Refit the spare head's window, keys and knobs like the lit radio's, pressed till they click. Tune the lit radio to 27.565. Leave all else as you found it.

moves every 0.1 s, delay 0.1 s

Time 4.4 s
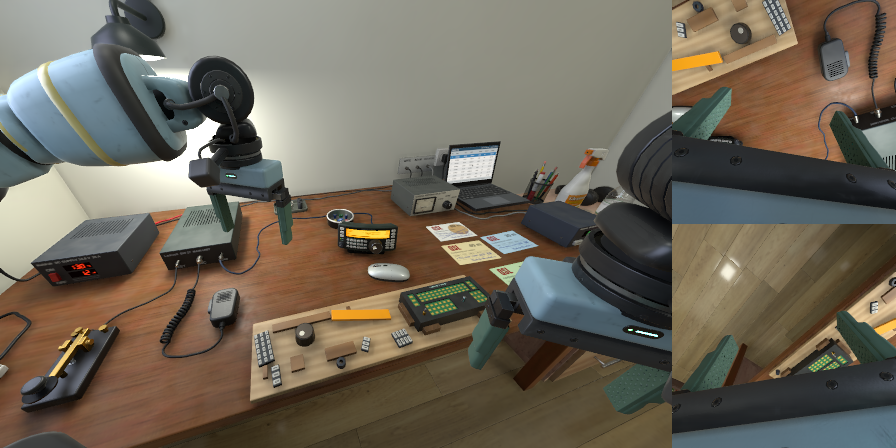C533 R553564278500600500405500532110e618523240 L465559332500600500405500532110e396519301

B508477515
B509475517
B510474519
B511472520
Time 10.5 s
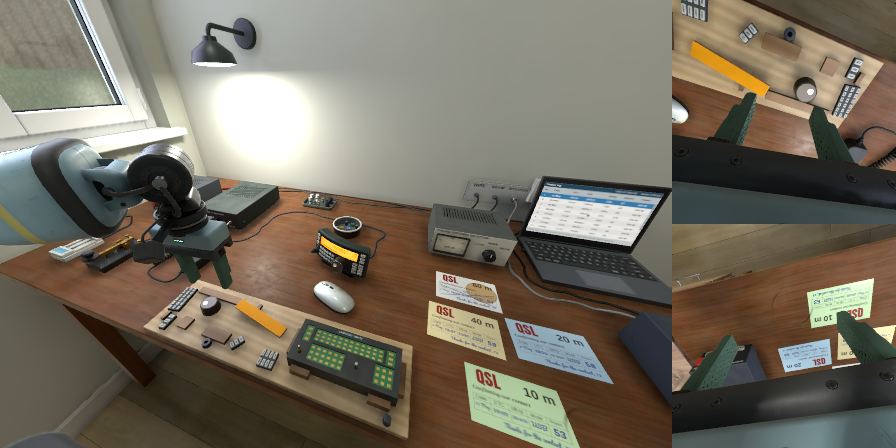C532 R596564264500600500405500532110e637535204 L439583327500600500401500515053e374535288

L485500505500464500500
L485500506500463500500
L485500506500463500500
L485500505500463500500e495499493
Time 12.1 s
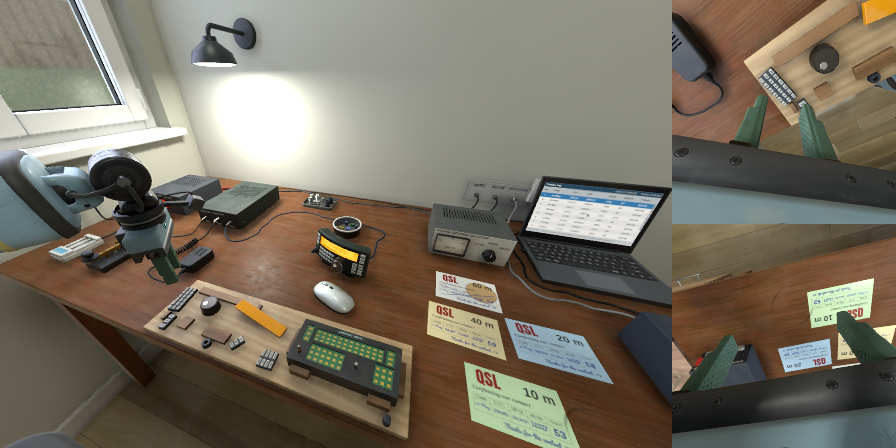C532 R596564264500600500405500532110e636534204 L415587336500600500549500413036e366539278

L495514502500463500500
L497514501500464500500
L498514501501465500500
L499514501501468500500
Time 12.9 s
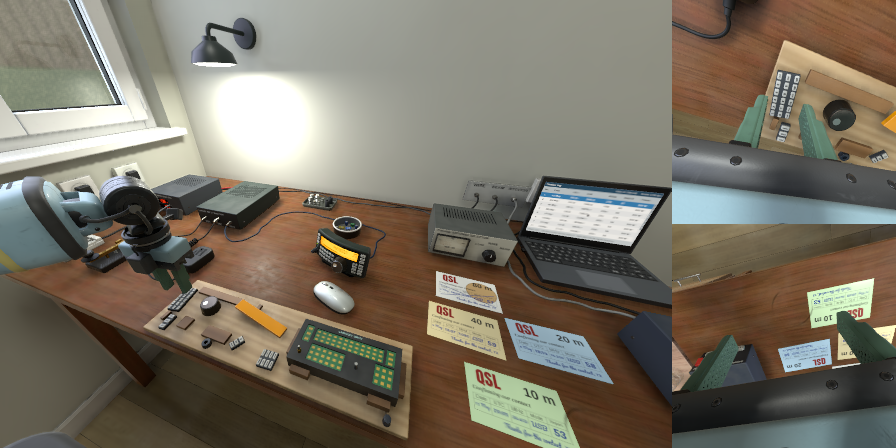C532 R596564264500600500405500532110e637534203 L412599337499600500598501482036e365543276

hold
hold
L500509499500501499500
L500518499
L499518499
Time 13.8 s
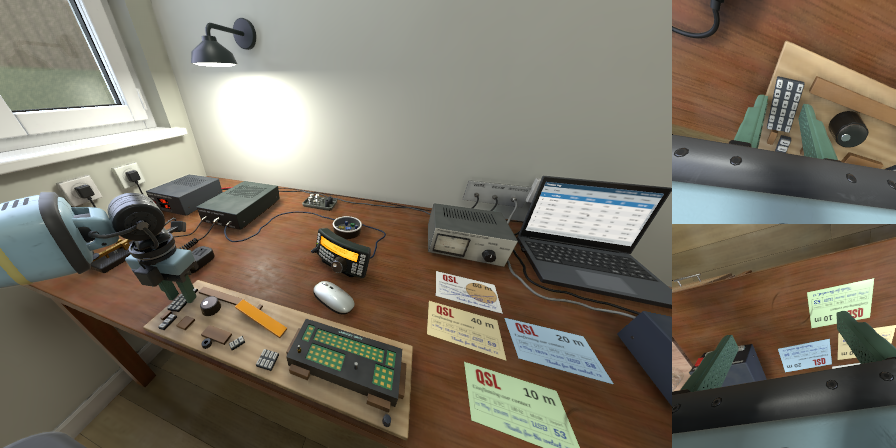C532 R596564264500600500405500532110e637534203 L412606336500600500598500482036e364544276

hold
L500499500500500500497
hold
L500500500
L500500500500500500497
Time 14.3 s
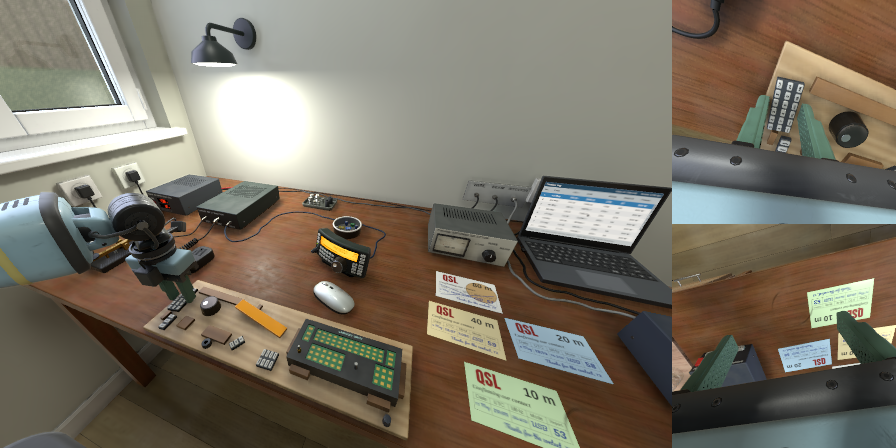C532 R596564264500600500405500532110e637534203 L412606337500600500598500482033e365544276

hold
L500500500500500500497
hold
L500500500500500500497
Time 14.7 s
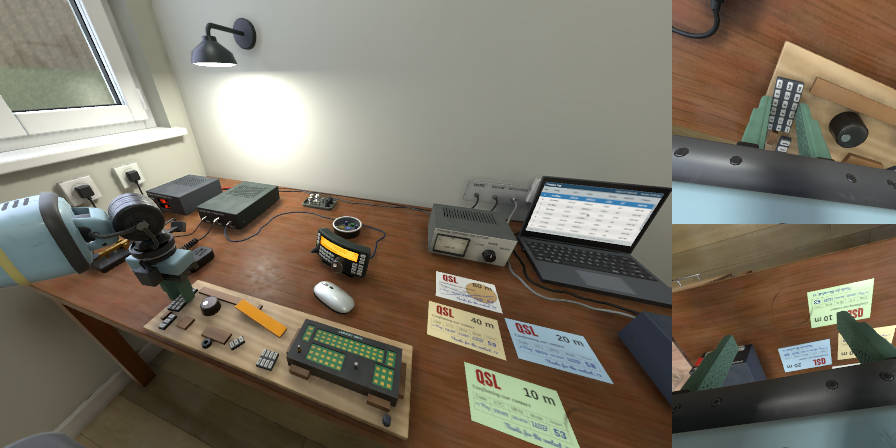C532 R596564264500600500405500532110e637534203 L412606337500600500598500482027e365544276

hold
hold
L500500500500500500497
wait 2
L500489500
L501477500500501500500
Re500500499 L505470498500507500500e501491500
L512469494500514500500
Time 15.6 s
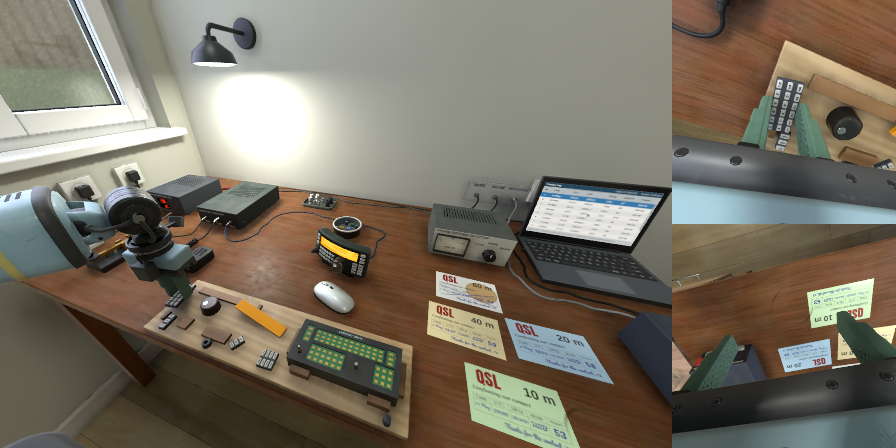C533 R596564264500600500405500532110e637534203 L412601337500600500598500481027e364544276

L526475489500521501500
L539486483500525501500
L546494481500527500500
L548499479500527500500e516490519
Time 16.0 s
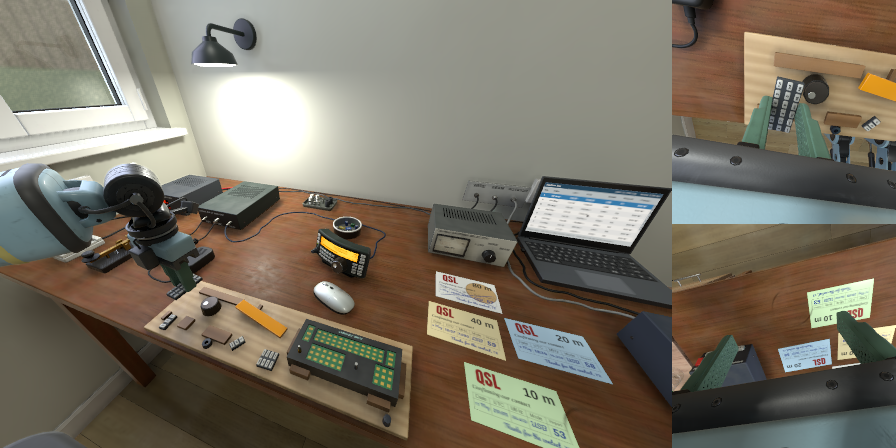C532 R596565264500600500405500532110e637535204 L423591332500600501589501454027e367540279

L548500479499527500500e519486521
L548500479499527500500
L548500479500527500500
L549500479500527500500
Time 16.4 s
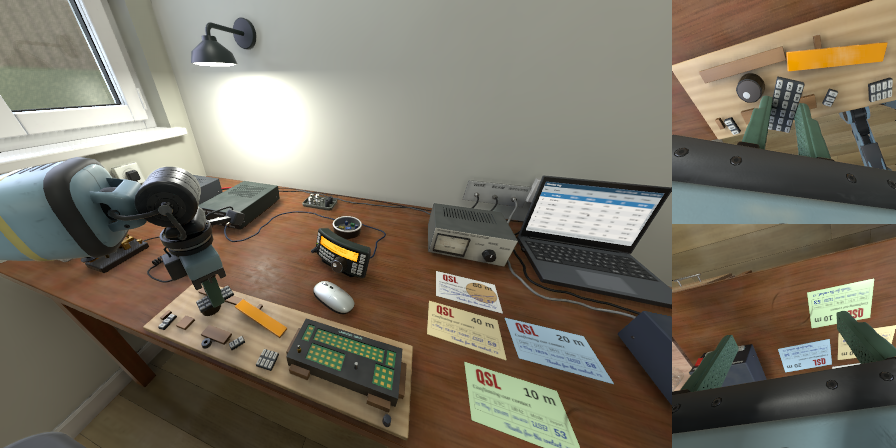C532 R596564264500600500405500532110e637534204 L444591323499600500563500422027e375535288

L548500479500527500500
L548500479499527500500e537488525
L547500480499527500500e538488523
L548500480500527500500e542490522
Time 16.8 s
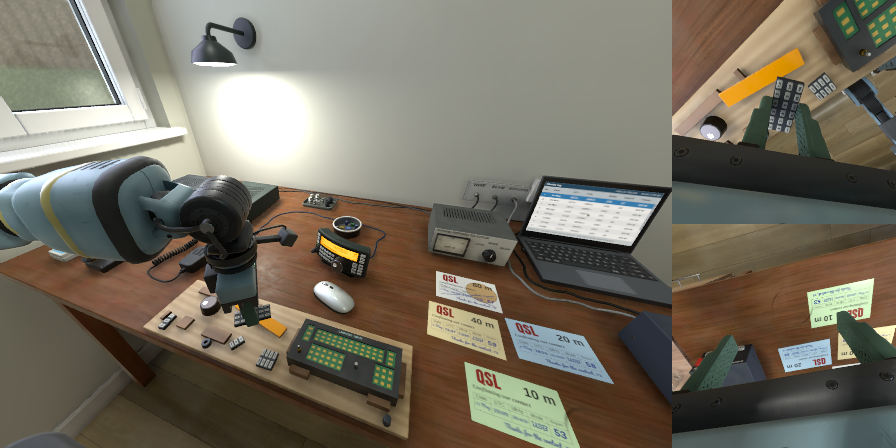C533 R596564264500600500405500532110e637534204 L465591314499600500526500404027e390531300

L548501479500527500500e544492520
L547501479500526499500
L542505482499524499500
L533511485499520500500
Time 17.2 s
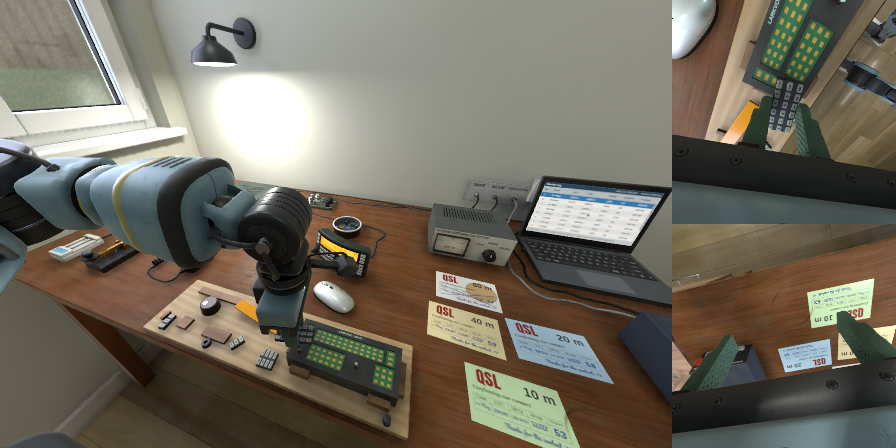C532 R596564264500600500405500532110e636534204 L485591305499600501486501401027e409527309

L520515491500512500500
L509516496
L503511499
L500504500
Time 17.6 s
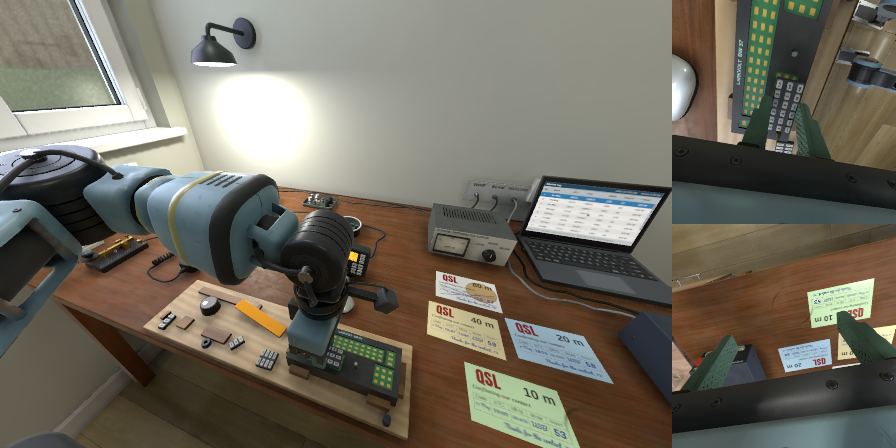C532 R596564264500600500405500532110e636534204 L495597300499600500467500406027e421530312

hold
hold
L500501502
L500502504500501499500
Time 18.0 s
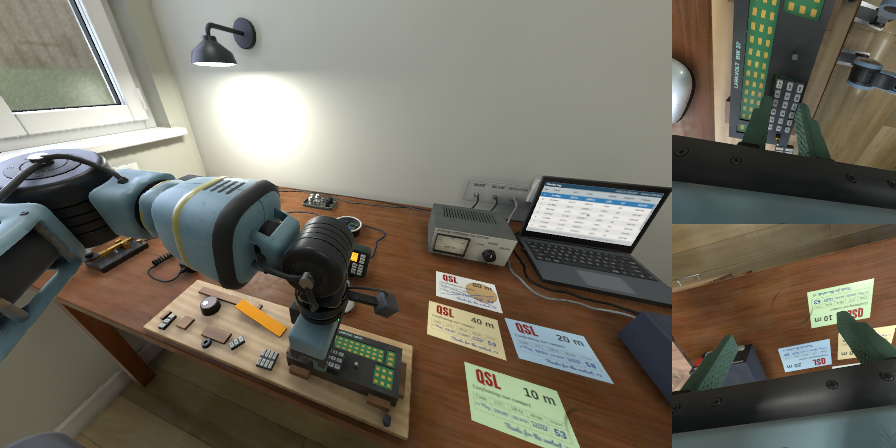C532 R596564264500600500405500532110e637534204 L495598300499600500467500406027e421530312

L500504503
L500505501
hold
hold
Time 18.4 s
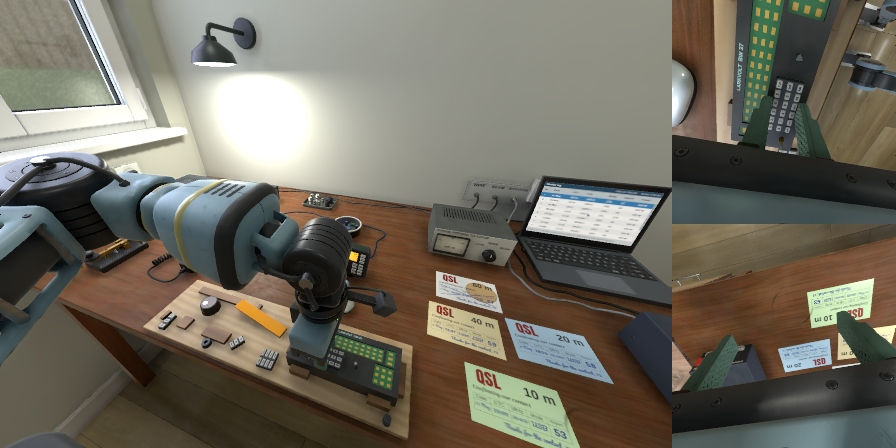C532 R596564264500600500405500532110e637534204 L495599301500600500466500406027e420531313

L500504500
L500505500
L499504500
L499502500
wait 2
L500502500500500501505
hold
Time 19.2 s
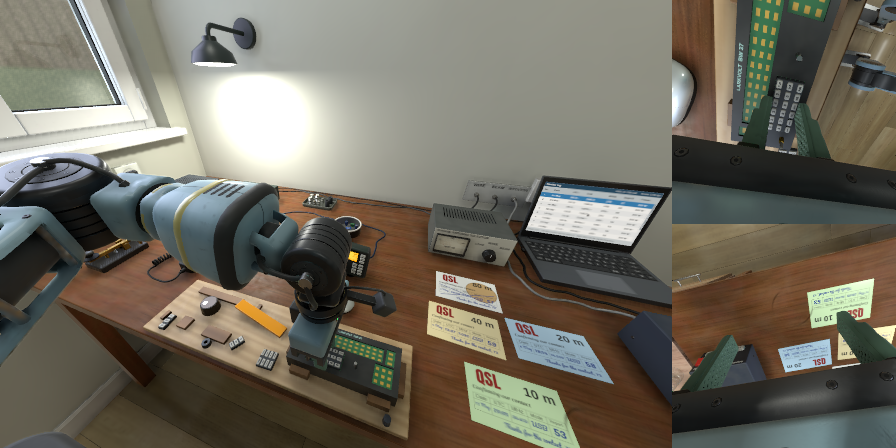C532 R596564264500600500405500532110e637534204 L495599301500600500466500406027e420532313

hold
hold
L500499500
L500496500
L500493500e499494499
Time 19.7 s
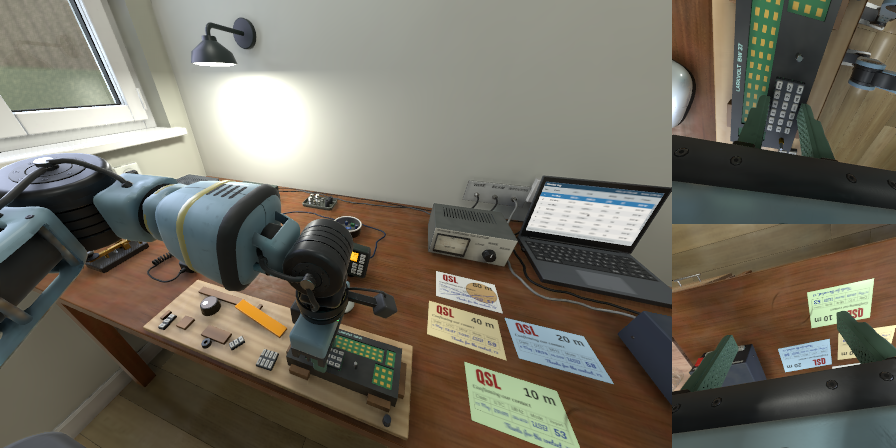C532 R596564264500600500405500532110e637534204 L495599301500600500466500406032e421532313

L500495500e500493498
Re500502501 Le501496499
L500500500500500500500
hold
